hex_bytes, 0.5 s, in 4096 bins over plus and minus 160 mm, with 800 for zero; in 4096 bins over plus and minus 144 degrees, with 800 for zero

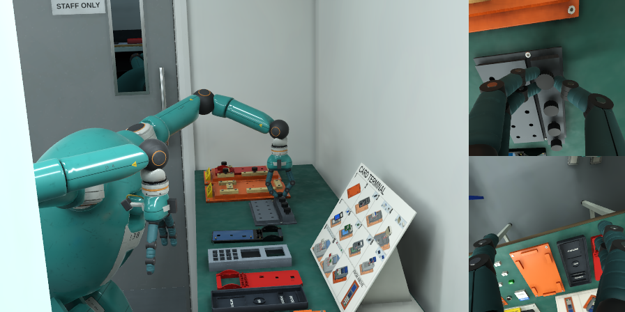R -190 549 1246, 0 100 1, 17 -1 99, 126, tips 0 -75 146, 12 74 147, -12 74 147. L 143 671 2024, 0 100 -1, 99 0 -10, 15, tips 0 16 146, 12 -17 147, -12 -15 147. Base. Camera 720, -1 25 97, 100 4 0

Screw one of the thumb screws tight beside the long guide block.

8008008008008008000008008008008008008008008008008757AE5A27FE80776EFF88008008008008197F980081B7EC800800800
